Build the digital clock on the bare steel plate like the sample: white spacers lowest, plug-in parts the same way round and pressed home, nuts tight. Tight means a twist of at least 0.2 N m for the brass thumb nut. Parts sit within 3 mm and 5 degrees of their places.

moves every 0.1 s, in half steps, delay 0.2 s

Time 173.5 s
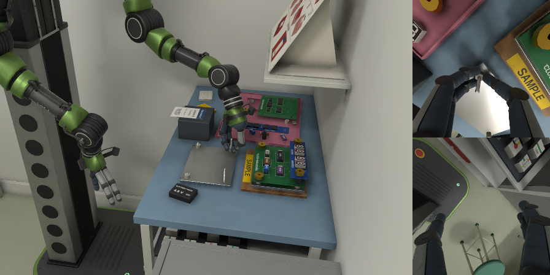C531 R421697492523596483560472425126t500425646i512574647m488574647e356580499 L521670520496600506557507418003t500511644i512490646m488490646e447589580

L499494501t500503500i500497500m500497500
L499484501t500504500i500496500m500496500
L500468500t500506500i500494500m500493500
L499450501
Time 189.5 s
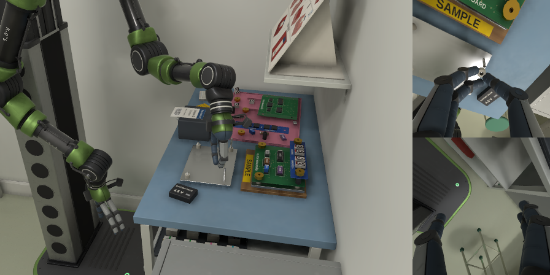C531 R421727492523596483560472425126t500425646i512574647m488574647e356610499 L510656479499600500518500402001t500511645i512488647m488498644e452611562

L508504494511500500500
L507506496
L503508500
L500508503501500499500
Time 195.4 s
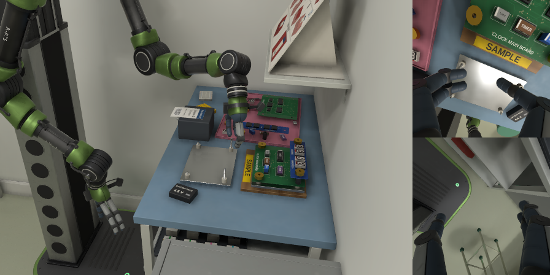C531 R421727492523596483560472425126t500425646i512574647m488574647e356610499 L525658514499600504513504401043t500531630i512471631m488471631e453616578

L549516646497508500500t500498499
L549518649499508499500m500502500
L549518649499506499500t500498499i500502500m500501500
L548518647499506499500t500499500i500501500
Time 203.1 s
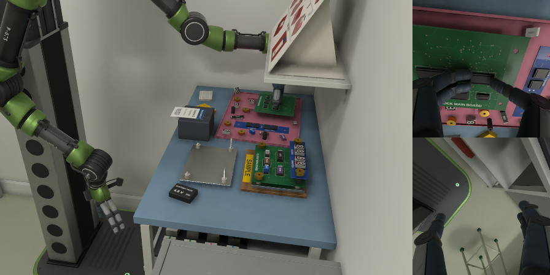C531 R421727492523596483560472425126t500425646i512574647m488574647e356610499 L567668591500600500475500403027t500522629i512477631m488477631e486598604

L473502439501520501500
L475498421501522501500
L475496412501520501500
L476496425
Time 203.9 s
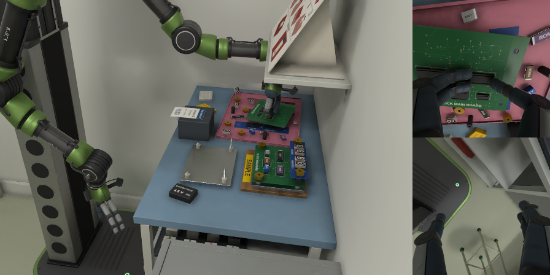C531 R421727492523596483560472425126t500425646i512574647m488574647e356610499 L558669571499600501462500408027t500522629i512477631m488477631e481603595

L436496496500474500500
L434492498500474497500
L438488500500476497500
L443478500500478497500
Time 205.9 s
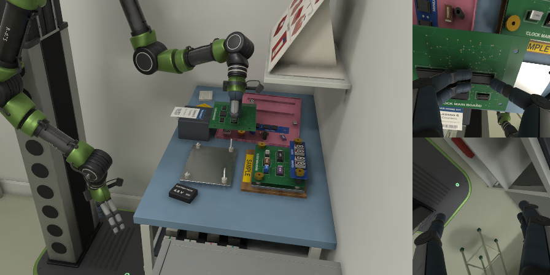C531 R421727492523596483560472425126t500425646i512574647m488574647e356610499 L521651527500600500489500401027t500522628i512477631m488477631e450618584

L449506409
L456510431
L465512450
L472516469500504500500
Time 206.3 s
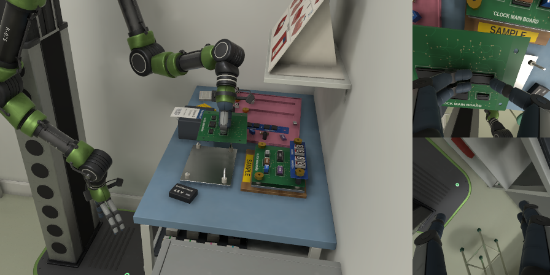C531 R421727492523596483560472425126t500425646i512574647m488574647e356610499 L512653510500600500490500401027t500522628i512477631m488477631e448618579

L476520482500506500500
L479524493500508500500
L480526500499508499500
L482524504
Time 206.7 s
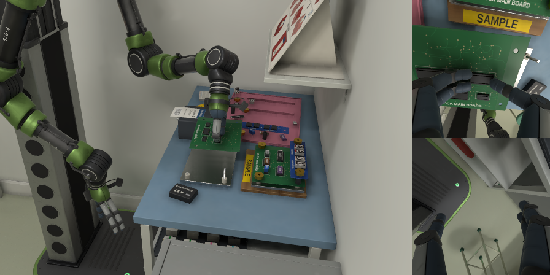C531 R421727492523596483560472425126t500425646i512574647m488574647e356610499 L508656506500600501487501401027t500522628i512477631m488477631e446618578

L484522507500506500500
hold
hold
hold
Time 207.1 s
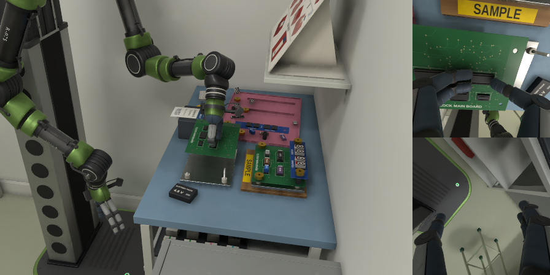C531 R421727492523596483560472425126t500425646i512574647m488574647e356610499 L506660507500600501484501401027t500523629i512478630m488478630e445619579

hold
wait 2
L499500504
hold
hold
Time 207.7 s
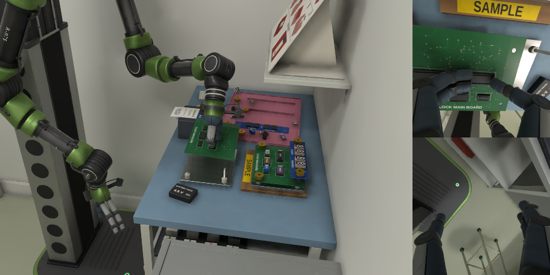C531 R421727492523596483560472425126t500425646i512574647m488574647e356610499 L506660507500600501483501401027t500523629i512478630m488478630e444619579

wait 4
L499498496
L496500487499500499500
L494500475497500497500
L492500466496500496500
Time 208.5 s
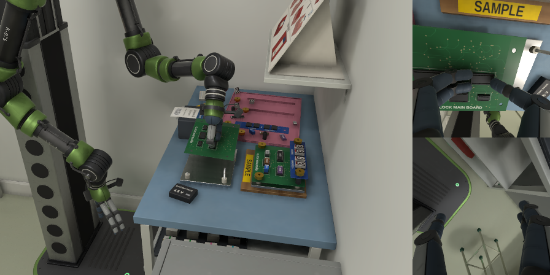C531 R421727492523596483560472425126t500425646i512574647m488574647e356610499 L506660507500600501483501401027t500523629i512478630m488478630e445619579

L490500456497500494500t500483490m500513495
L489500449497500494500
L489500449500500494500
L490498453499500496500
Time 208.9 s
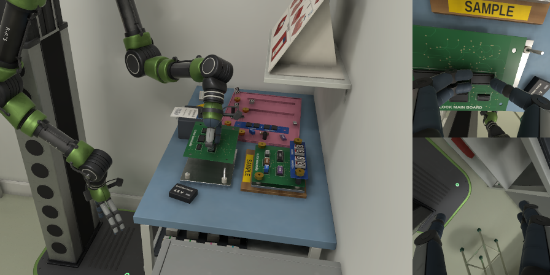C531 R421727492523596483560472425126t500425646i512574647m488574647e356610499 L505660501502600500483500401027t500522629i512478631m488478630e445618577

L493496465499500496500
L494496472
hold
L497502494
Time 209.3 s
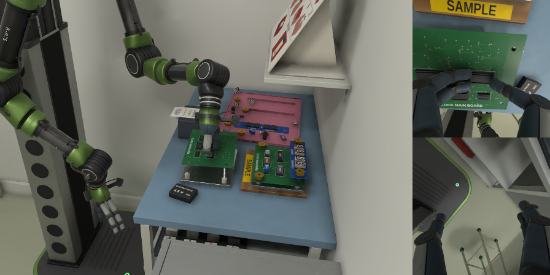C531 R421727492523596483560472425126t500425646i512574647m488574647e356610499 L503660493505600499483500401028t500522628i512477631m488477631e446617573

hold
hold
hold
hold
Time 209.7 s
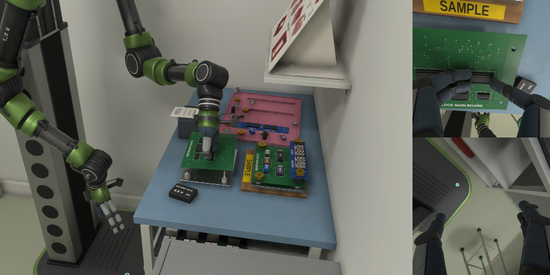C531 R421727492523596483560472425126t500425646i512574647m488574647e356610499 L503661492505600499483500401028t500522628i512477631m488477631e446617573

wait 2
L499498501500502503500
L497498503501504507500
L497500503
L499502501t500484492i500516492m500514493
hold
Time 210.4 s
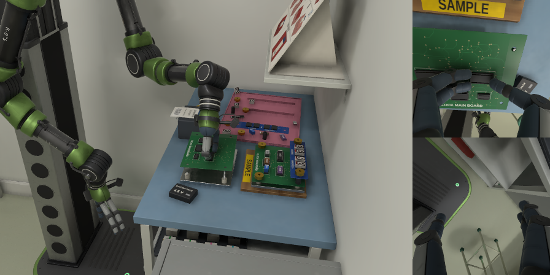C531 R421727492523596483560472425126t500425646i512574647m488574647e356610499 L503661492502600500482500402028t500522628i512477631m488477631e447616572

L499502501
L499502501
hold
hold
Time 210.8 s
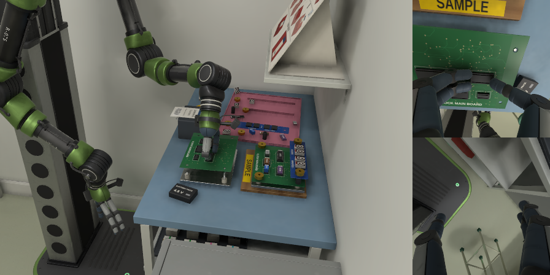C531 R421727492523596483560472425126t500425646i512574647m488574647e356610499 L503662492502600500482500402027t500522629i512477631m488478631e447616572

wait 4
L499496501500500503500
L499494501
L499492501
L499492501
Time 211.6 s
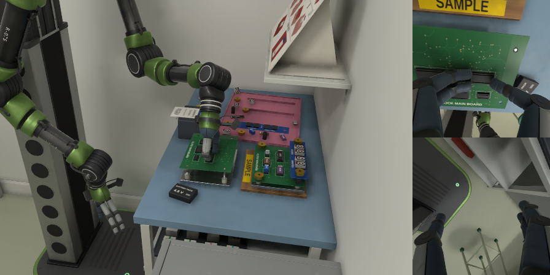C531 R421727492523596483560472425126t500425646i512574647m488574647e356610499 L503662492501600500482500402027t500522629i512477631m488478631e447616572

L499492501
hold
hold
hold
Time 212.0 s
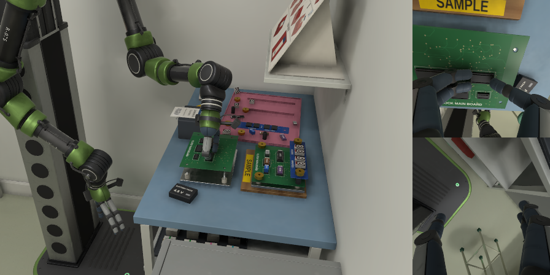C531 R421727492523596483560472425126t500425646i512574647m488574647e356610499 L503661492500600500482500402027t500522629i512477631m488478631e447616572

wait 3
L499498501500498503500
L499498501500496506500
L499500501
L499500501499498504500
L499502501
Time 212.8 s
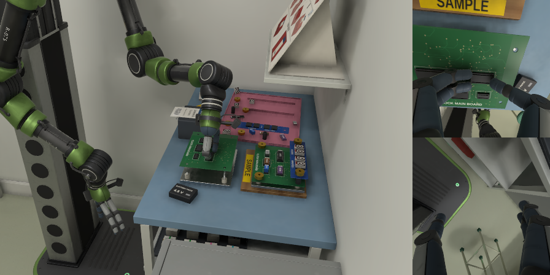C531 R421727492523596483560472425126t500425646i512574647m488574647e356610499 L503661492499600500483499401027t500522629i512477631m488478631e448616571

L499502501
L499502501
L499502501
hold
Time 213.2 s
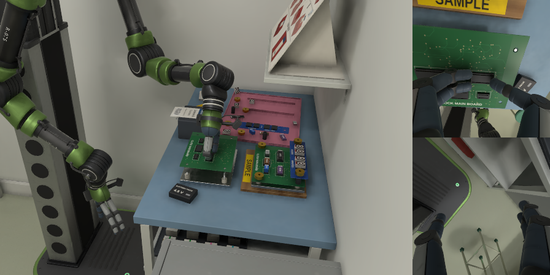C531 R421727492523596483560472425126t500425646i512574647m488574647e356610499 L503661492497600499483499401027t500522629i512478631m488478631e448616572

hold
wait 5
L499498501500502500500
L499500501
hold
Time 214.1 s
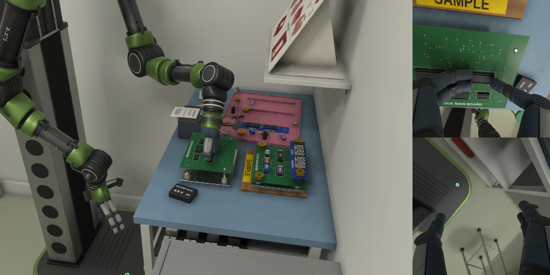C531 R421727492523596483560472425126t500425646i512574647m488574647e356610499 L503662492497600499483498401027t500522629i512478631m488478631e448616572

hold
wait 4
L499502501
L499506501
L499512501
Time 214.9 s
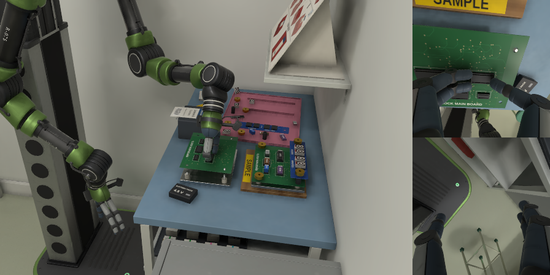C531 R421727492523596483560472425126t500425646i512574647m488574647e356610499 L503662492497600499482498402027t500522629i512478631m488478631e448616572

L499516501
L499518501
L499518501
L499514501497500500500
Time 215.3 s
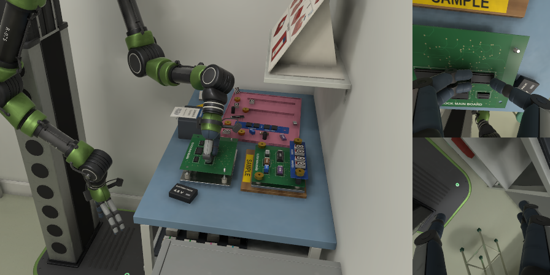C531 R421727492523596483560472425126t500425646i512574647m488574647e356610499 L503664492497600499482499402027t500522629i512478631m488478631e448616572

L497510503
L497506503
L499504501
L499504501
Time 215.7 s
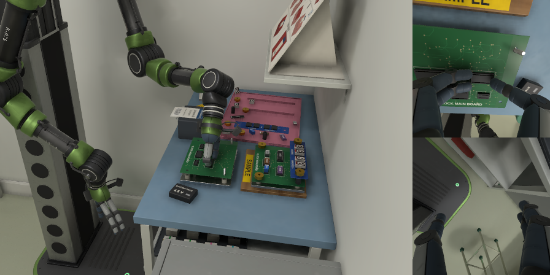C531 R421727492523596483560472425126t500425646i512574647m488574647e356610499 L503667492497600498482498402027t500522629i512478631m488478631e448616572

hold
L499504501t500483490i500514493
hold
L499502501
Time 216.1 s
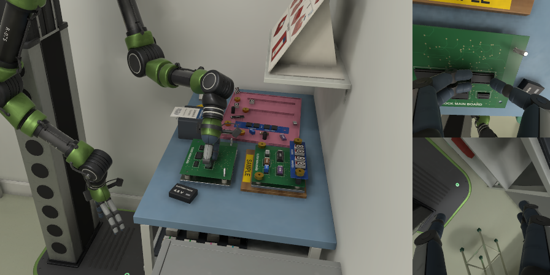C531 R421727492523596483560472425126t500425646i512574647m488574647e356610499 L503668492497600498482497402027t500522629i512478631m488478631e448616572

L499500501
hold
hold
hold
hold
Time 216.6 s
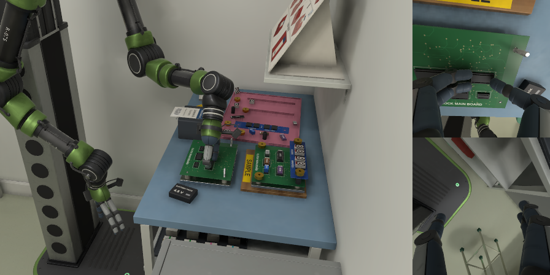C531 R421727492523596483560472425126t500425646i512574647m488574647e356610499 L503669492497600498482497402027t500522629i512478631m488478631e448616572

hold
hold
L499502501
L499506501
L499510501
L499508501
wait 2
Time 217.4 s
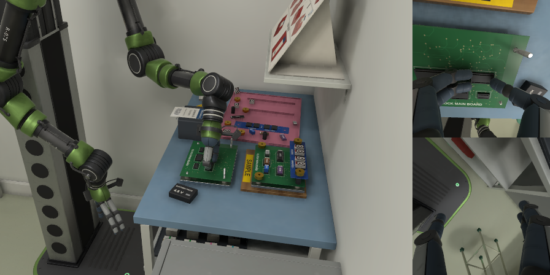C531 R421727492523596483560472425126t500425646i512574647m488574647e356610499 L503670492497600498482497402027t500522629i512478631m488478631e448616572

Lt500487493i500511495m500510495
L499498501t500495498i500504499m500504499
Lt500501500i500499500m500499500
L499494501t500502500i500498500m500498500
L500476500500510500500t500504500i500496500m500496500
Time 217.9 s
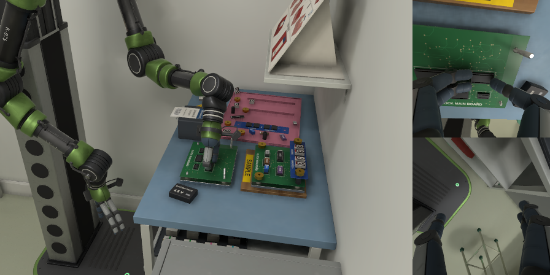C531 R421727492523596483560472425126t500425646i512574647m488574647e356610499 L503670492497600498482497402027t500522629i512478631m488478631e448616572

L504458499499524499500t500505500i500496500m500496500
L513458493499556499500m500497500
L521472490499588496500
L527490487499612496500
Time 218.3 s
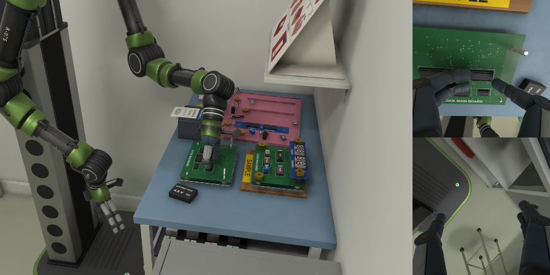C531 R421727492523596483560472425126t500425646i512574647m488574647e356610499 L504665491498600498470497405036t500527629i512474631m488474631e450615571

L527500487497620497500
L527506487499622499500
L525508486500622497500
L525506486501622496500
